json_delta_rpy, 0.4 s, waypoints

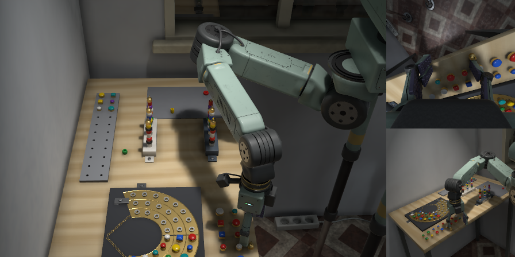R 479 237 817, -1 0 -100, 39 92 0, 83. Camera 652 953 1731, -4 -76 -65, -100 3 2

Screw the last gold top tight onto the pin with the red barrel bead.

{"arm": {"position": {"x": 0.9, "y": 23.1, "z": 33.4}, "rotation": {"roll": 0.0, "pitch": -0.1, "yaw": 0.7}, "grip": 0.36}}
